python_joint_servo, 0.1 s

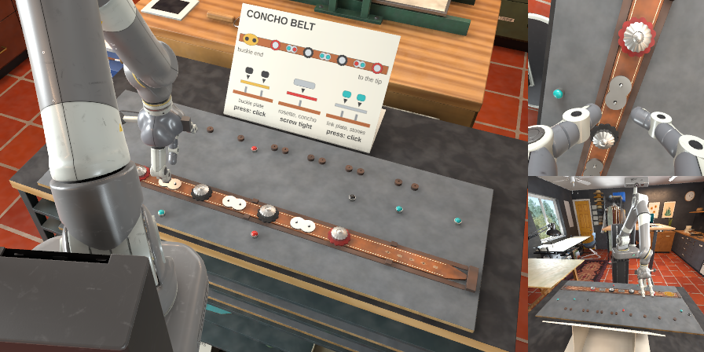R joints -23 30 -19 123 11 34 -15, 499 48 83, 1 0 -100, 100 -7 1, 34, tips 0 -29 175, 30 124 157, 0 28 178, -30 123 158. Torso joints 829. Base. Camera -344 -231 958, 69 5 -73, 7 -100 1
arm.servo_j([-0.401, 0.517, -0.332, 2.152, 0.184, 0.596, -0.269])
arm.gripper.move(0.034)
arm.move_thumb(0.000, -0.029, 0.175)
arm.move_index(0.030, 0.124, 0.157)
arm.move_middle(0.000, 0.028, 0.178)
arm.move_ring(-0.030, 0.123, 0.158)
torso.move(0.829)
base.move(0.000, 0.000, 0.000)

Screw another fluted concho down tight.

arm.servo_j([-0.285, 0.499, -0.225, 2.162, 0.069, 0.583, -0.599])
arm.gripper.move(0.035)
arm.move_thumb(0.000, -0.029, 0.176)
arm.move_index(0.030, 0.124, 0.158)
arm.move_ring(-0.030, 0.125, 0.157)
